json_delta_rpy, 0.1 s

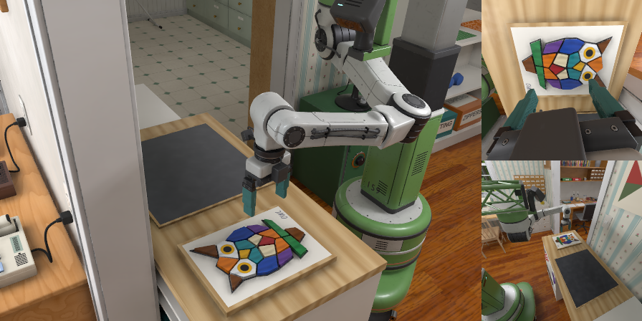R 755 266 168, 1 0 -100, 98 17 1, 94. Base. Camera 1259 920 818, -46 -70 -55, -84 54 3

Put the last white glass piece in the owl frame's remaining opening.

{}
